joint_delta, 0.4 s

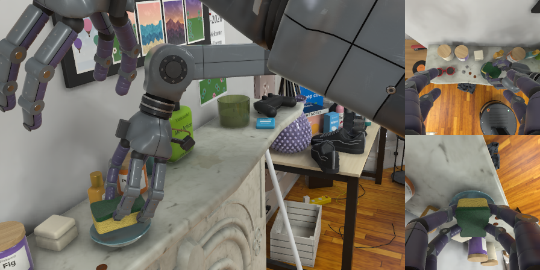R joints 68 -18 -57 36 -131 69 80, 705 327 61, 25 34 -91, -83 56 -2, 47, tips 22 -32 176, 22 34 177, -22 33 177, -22 -33 176. L joints 51 74 -24 95 -104 94 -78, 647 448 311, 44 0 -90, 0 -100 0, 132, tips 22 76 176, 22 -76 176, -22 -75 176, -22 75 176. Torso joints 879. Camera 251 774 417, 49 -80 -35, -86 -50 -7

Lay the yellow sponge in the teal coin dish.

R494498497493499489496485t500504500i500495500m500496499r500503499 L500500500500500500500499t500500500i500500500m500499500r500500500
